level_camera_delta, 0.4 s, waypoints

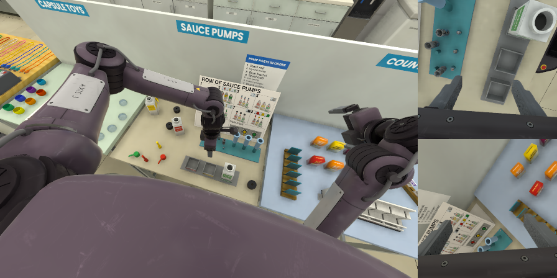R 411 388 260, 20 77 61, 44 49 -75, 110. L 10 631 321, 0 100 0, -13 0 -99, 76. Base. Camera 1580, 0 87 50, 100 0 0

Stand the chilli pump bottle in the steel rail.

R500500500500500500500 L398502604500477501500 B500500500
